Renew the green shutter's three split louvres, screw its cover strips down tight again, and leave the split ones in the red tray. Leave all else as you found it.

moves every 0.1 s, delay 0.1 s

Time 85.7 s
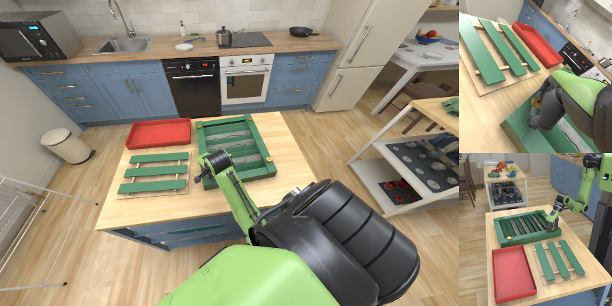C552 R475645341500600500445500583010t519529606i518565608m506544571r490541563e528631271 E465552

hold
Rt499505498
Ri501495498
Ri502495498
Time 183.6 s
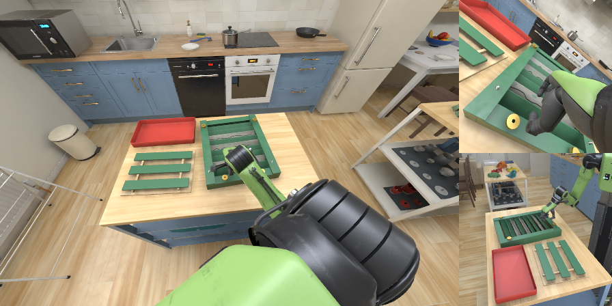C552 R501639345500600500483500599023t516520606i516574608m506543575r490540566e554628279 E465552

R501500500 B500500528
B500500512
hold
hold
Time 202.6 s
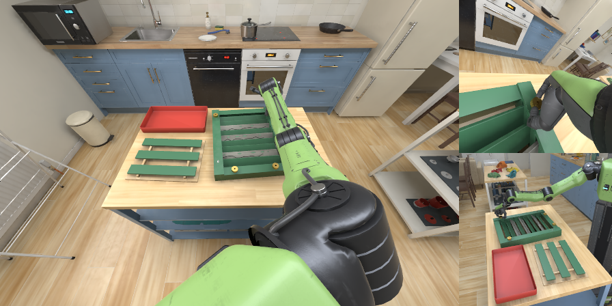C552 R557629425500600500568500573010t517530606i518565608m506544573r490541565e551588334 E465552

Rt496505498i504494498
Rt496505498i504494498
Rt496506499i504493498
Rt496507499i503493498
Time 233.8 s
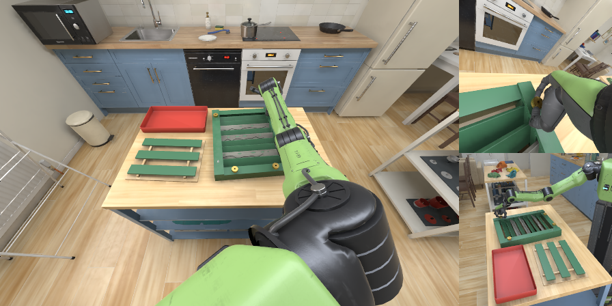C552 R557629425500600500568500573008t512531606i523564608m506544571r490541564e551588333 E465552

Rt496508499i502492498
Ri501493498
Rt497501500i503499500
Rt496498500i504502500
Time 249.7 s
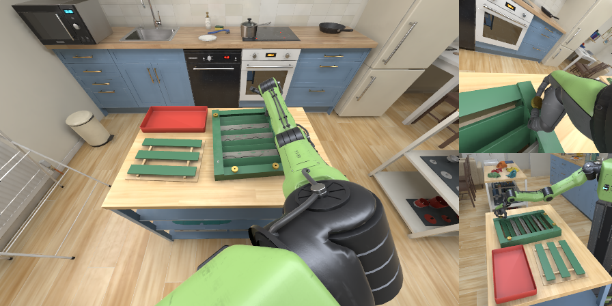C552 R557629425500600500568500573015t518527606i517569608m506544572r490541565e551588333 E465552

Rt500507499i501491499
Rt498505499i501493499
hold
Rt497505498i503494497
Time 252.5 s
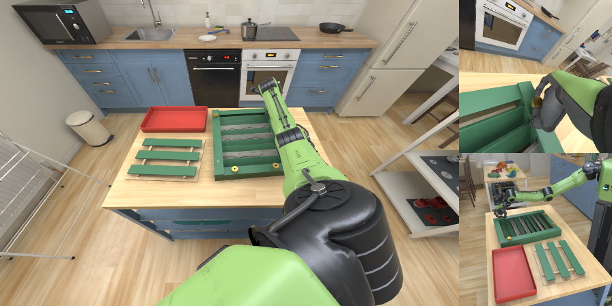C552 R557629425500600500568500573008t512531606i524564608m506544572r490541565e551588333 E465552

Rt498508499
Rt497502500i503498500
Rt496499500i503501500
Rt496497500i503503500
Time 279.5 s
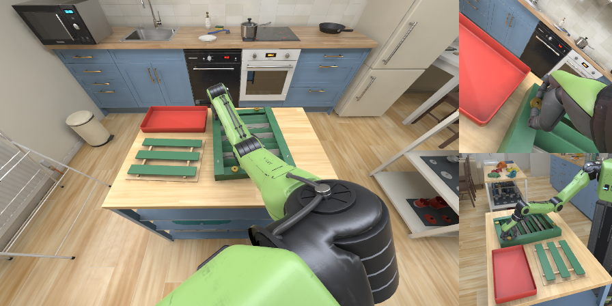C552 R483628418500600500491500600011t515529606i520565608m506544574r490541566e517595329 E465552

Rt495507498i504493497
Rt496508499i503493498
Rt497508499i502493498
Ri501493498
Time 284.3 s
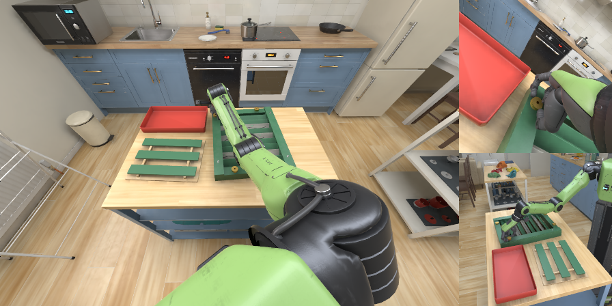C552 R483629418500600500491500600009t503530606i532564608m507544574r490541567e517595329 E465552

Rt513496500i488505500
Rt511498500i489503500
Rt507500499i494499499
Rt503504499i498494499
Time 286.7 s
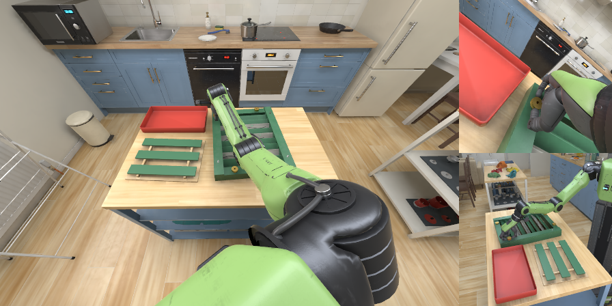C552 R483629418500600500491500600016t517526606i518569608m507544574r490541567e517595329 E465552

Rt500507499i500492499
Rt499505499i501494499
Rt498505498i502495498
Rt496505498i503495498
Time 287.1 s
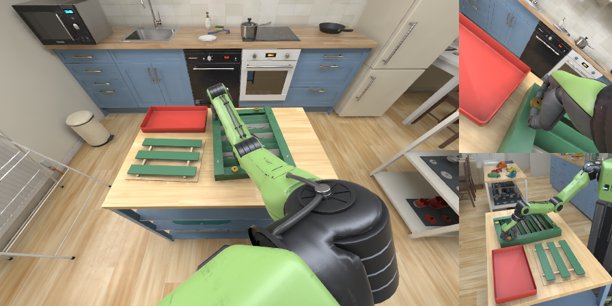C552 R483628418500600500491500600011t517529606i518565608m507544574r490541567e517595329 E465552

Rt496506498i504494498
Rt495506498i504494498
Rt496507498i504494498
Rt496507498i503493498
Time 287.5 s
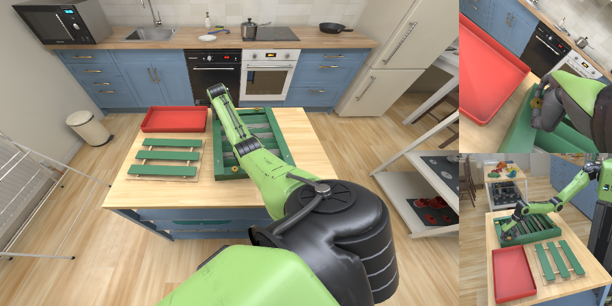C552 R483628418500600500491500600009t511530606i524564608m507544574r490541567e517596329 E465552

Rt497508498i502493498
hold
Rt496500500i503501500
Rt496497500i504504500
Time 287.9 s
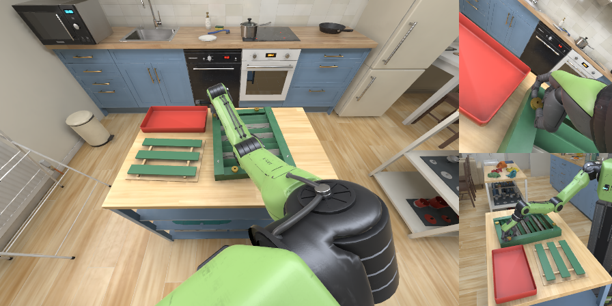C552 R483628418500600500491500600005t506533606i529561608m507544574r490541567e517596329 E465552

Rt497496500i502505500
R499500500t503496500i497506500
Rt509496500i491506500
Rt513496500i488504500
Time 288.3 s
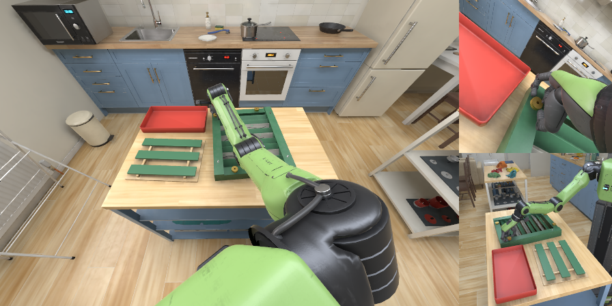C552 R483629418500600500491500600012t505529606i529567608m507544574r490541567e517595329 E465552

Rt511498500i491501500
Rt506501500i495497500
Rt502505499i498494499
Rt501507499i500492499
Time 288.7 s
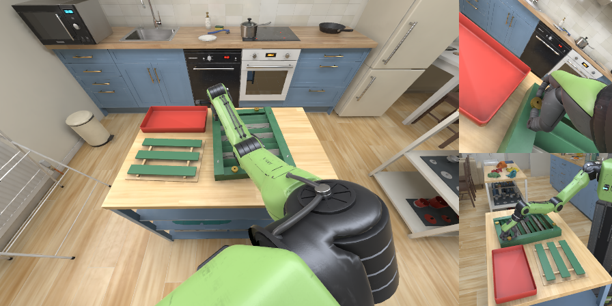C552 R483629418500600500491500600014t517527606i518568608m507544574r490541567e517595329 E465552

Rt499506499
Rt498505499i502495499
Rt497505498i503495498
Rt496505498i504494498
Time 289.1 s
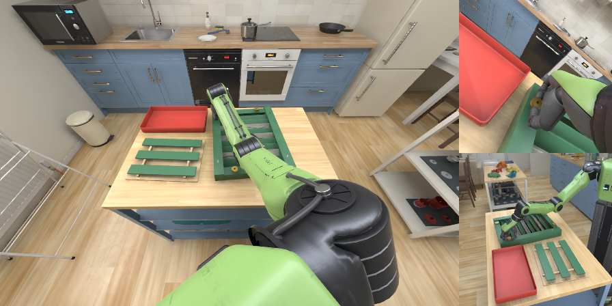C552 R483628418500600500491500600010t516530606i518565608m507544574r490541567e517595329 E465552

Rt496506498i504494498
Rt496506499i504494498
Rt496507499i503493498
Rt497508498i503493498
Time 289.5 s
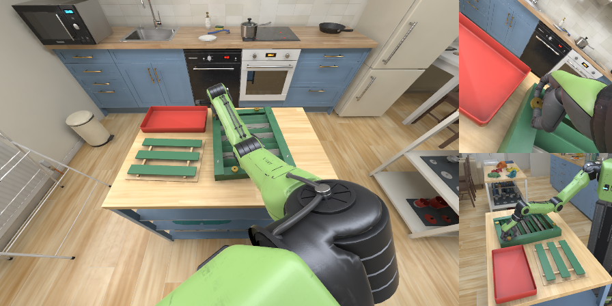C552 R483628418500600500491500600008t510531606i525563608m507544574r490541567e517596329 E465552

Rt498508498
Rt497501500i503500500
Rt496498500i503503500
Rt496496500i503504500
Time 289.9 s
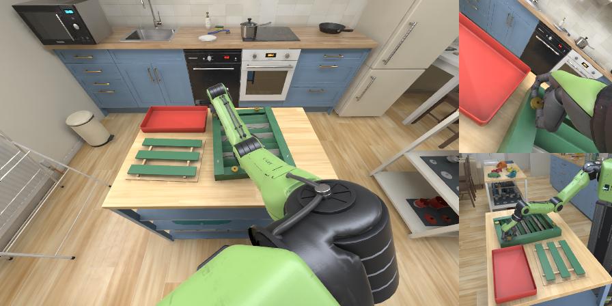C552 R483629418500600500491500600005t505533606i529561608m507544574r490541567e517596329 E465552

Rt501496500i500505500
Rt507496500i493506500
Rt513496500i489506500
Rt512497500i488503500
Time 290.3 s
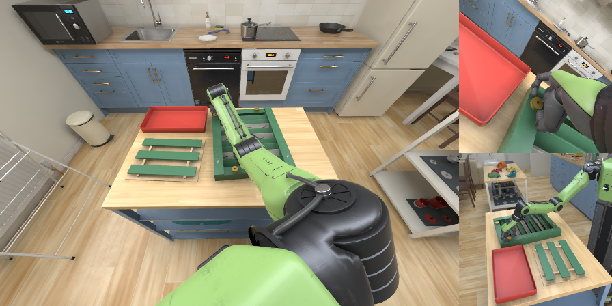C552 R483629418500600500491500600013t508528606i527568608m507544574r490541567e517595329 E465552

Rt508500500i493499500
Rt503503499i497495499
Rt501507499i500492499
Rt499507498i501492498
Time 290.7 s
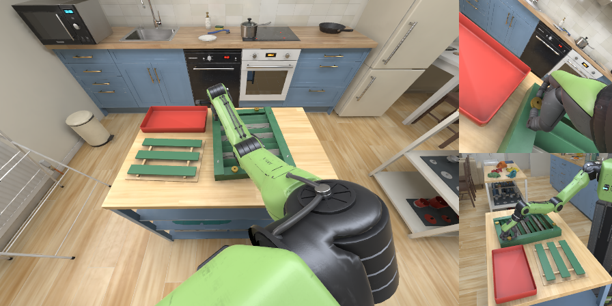C552 R483629418500600500491500600013t518528606i518567607m507544574r490541567e517595329 E465552

hold
Rt497505498i502495498
Rt496505498i503495498
Rt496505498i505494498
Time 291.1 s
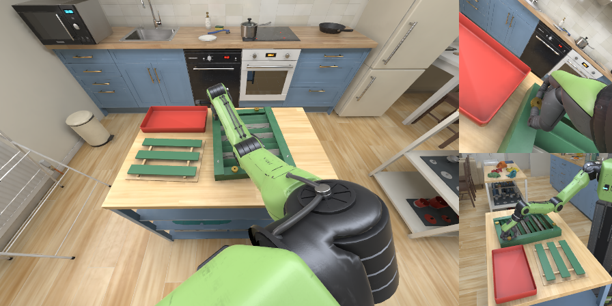C552 R483629418500600500491500600010t516530606i519565608m507544574r490541567e517595329 E465552

Rt496506499i505494499
Rt496507499i504493499
Rt496508498i503493498
Rt497508498
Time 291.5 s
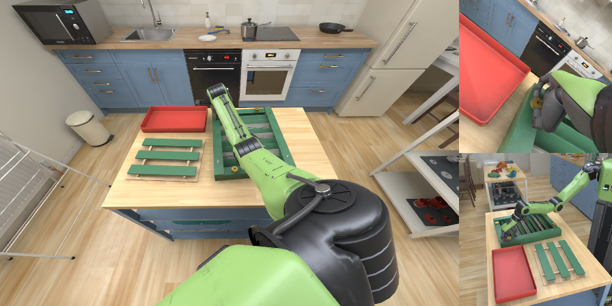C552 R483628418500600500491500600008t510531606i526563608m507544574r490541567e517596329 E465552

Rt496502500i502499500
Rt496499500i503502500
Rt496497500i504504500
Rt499496500i501504500
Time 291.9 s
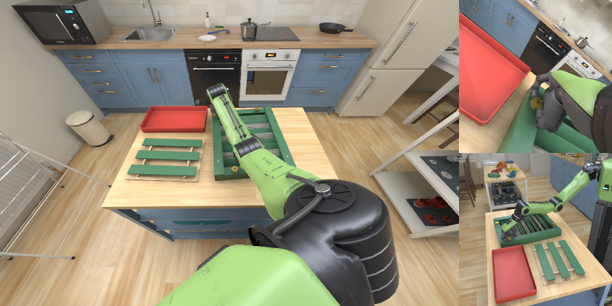C552 R483629418500600500491500600006t504532606i530562608m507544574r490541567e517596329 E465552

Rt505496500i496505500
Rt511496500i490505500
Rt513497500i488504500
Ri491501500
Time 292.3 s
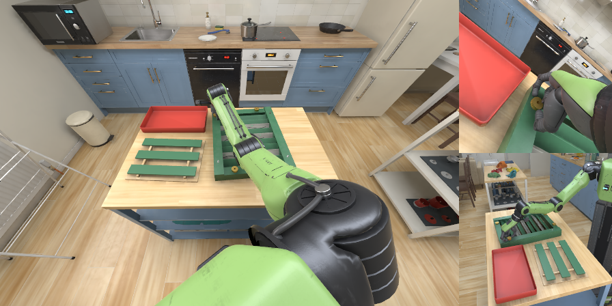C552 R483629418500600500491500600014t511527606i524569608m507544574r490541567e517595329 E465552

Rt505502499i496497499
Rt501505499i499493499
Rt501507498i501492498
Rt499505499
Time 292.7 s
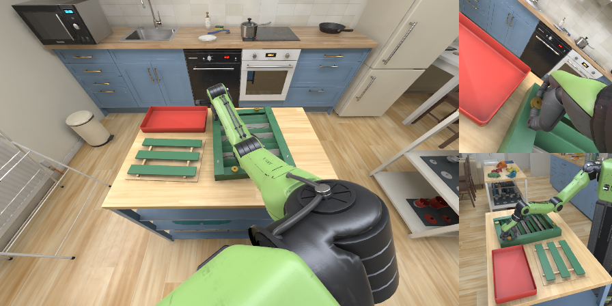C552 R483629418500600500491500600011t517529606i518565607m507544574r490541567e517595329 E465552

Rt498505499i502495499
Rt497505499i503495499
Rt496505498i504495498
Rt496506498i504494498
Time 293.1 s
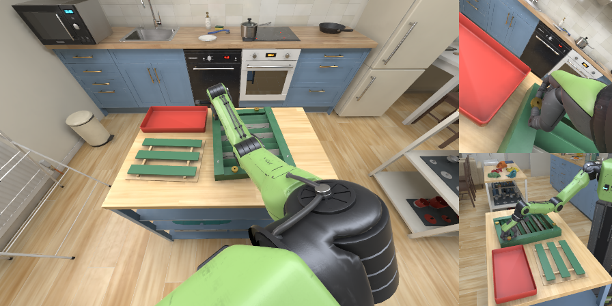C552 R483628418500600500491500600010t515530606i520565608m507544574r490541567e517595329 E465552

Rt496506498i504494498
Rt496507498i503493498
Rt497508498i502493498
hold
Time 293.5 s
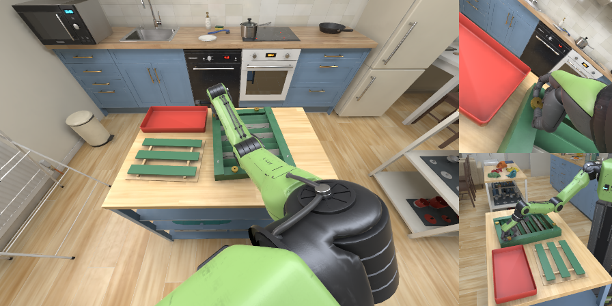C552 R483628418500600500491500600007t508531606i527562608m507544574r490541567e517596329 E465552

Rt497500500i503500500
Rt496497500i504504500
hold
Rt502496500i499505500
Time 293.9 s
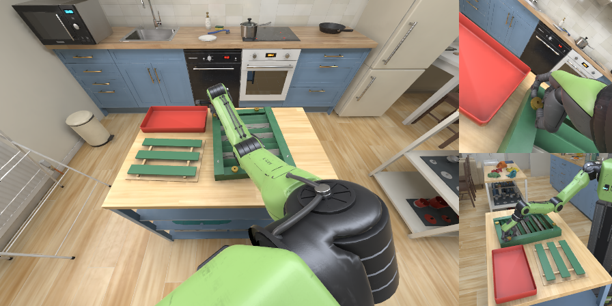C552 R483629418500600500491500600008t504531606i531563608m507544574r490541567e517596329 E465552

Rt508496500i492506500
Rt513496500i488505500
Rt511498500i489502500
Rt507501500i494498500
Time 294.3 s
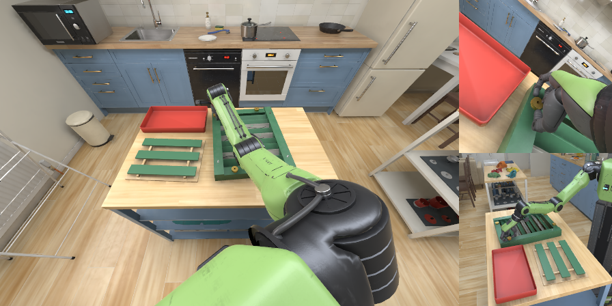C552 R483629418500600500491500600016t513526606i522570608m507544574r490541567e517595329 E465552

Rt503504499i498494499
Rt501507499i500492499
Rt499506499i501493499
Rt498505499
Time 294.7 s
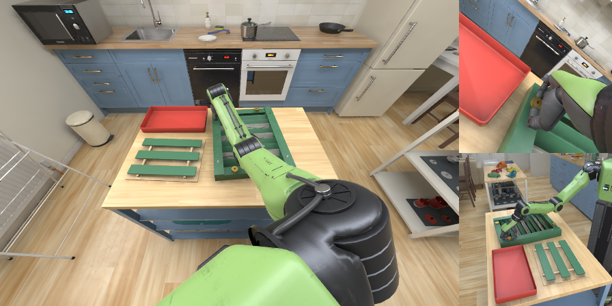C552 R483629418500600500491500600011t518529606i518565608m507544574r490541567e517595329 E465552

Rt497505499i502495498
Rt496505499i503495498
Rt495506498i504494498
Rt495506498i504494498
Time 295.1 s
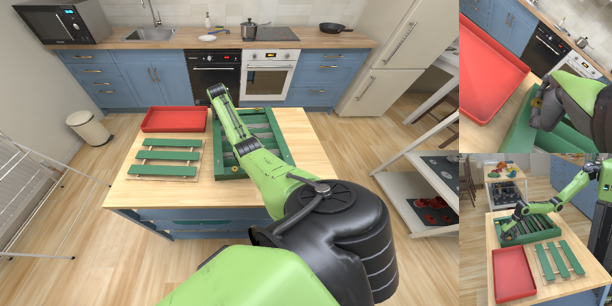C552 R483628418500600500491500600010t514530606i520565608m507544574r490541567e517595329 E465552

Rt496507498i504493498
Rt497507498i503493498
Rt498508498i502493498
Rt497501500i503499500
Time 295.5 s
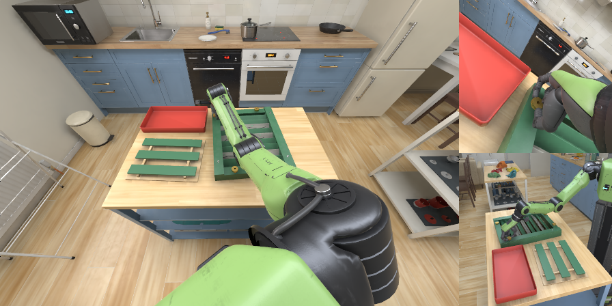C552 R483628418500600500491500600006t508532606i527562608m507544574r490541567e517596329 E465552

Rt496499500i504502500
Rt496497500i503504500
Rt499496500i500505500
Rt506496500i495506500
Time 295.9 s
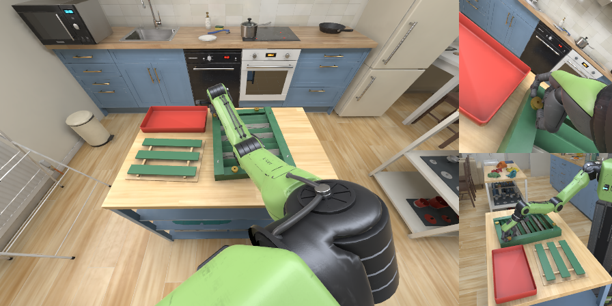C552 R483629418500600500491500600008t503531606i531564608m507544574r490541567e517595329 E465552

Rt512496500i490506500
Rt513497500i488504500
Rt508499500i491500500
Rt503503499i496495499
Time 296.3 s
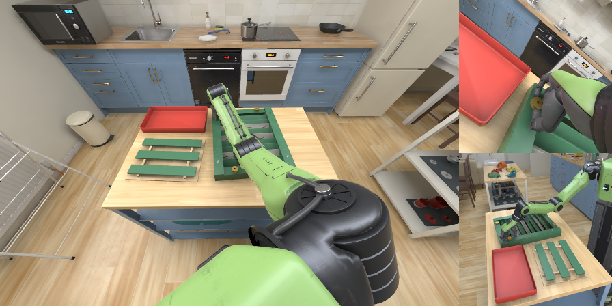C552 R483629418500600500491500600016t516526606i520570608m507544574r490541567e517595329 E465552

Rt501506499i500492499
Rt501507498i501492498
Rt499505499
Rt498505498i502495498
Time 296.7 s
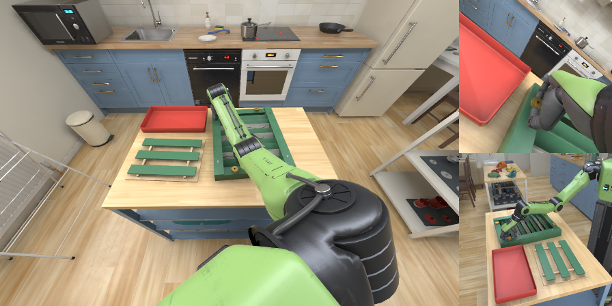C552 R483629418500600500491500600011t517529606i518565608m507544574r490541567e517595329 E465552

Rt497505498i503495498
Rt496505498i504494498
Rt495506499i504494499
Rt495507499i504493498
